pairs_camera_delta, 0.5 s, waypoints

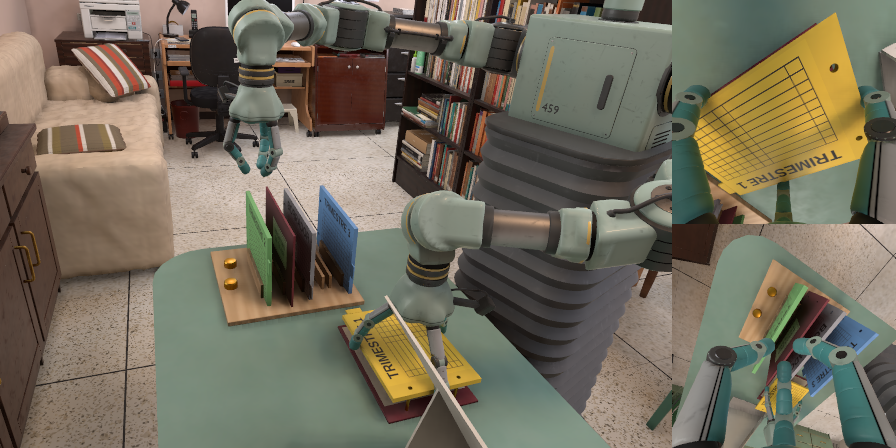R -146 -108 911, -6 89 46, 94 -10 33, 25, tips 0 -21 147, 18 10 147, -17 10 147. L 119 207 773, -7 89 45, 32 45 -83, 142, tips 0 88 143, 78 -46 141, -78 -46 141. Base. Camera 567, 7 -89 -46

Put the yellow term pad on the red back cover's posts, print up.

R: position x=+0 y=+0 z=+0 rotation rx=+0.0 ry=+0.0 rz=-0.1 thumb thumb_x=+0 thumb_y=+0 thumb_z=+0 index index_x=+0 index_y=+0 index_z=+0 middle middle_x=+0 middle_y=+0 middle_z=-1 | L: position x=+1 y=-15 z=-6 rotation rx=+0.6 ry=+0.0 rz=+0.1 thumb thumb_x=+0 thumb_y=-6 thumb_z=+3 index index_x=-14 index_y=+6 index_z=+6 middle middle_x=+15 middle_y=+5 middle_z=+6
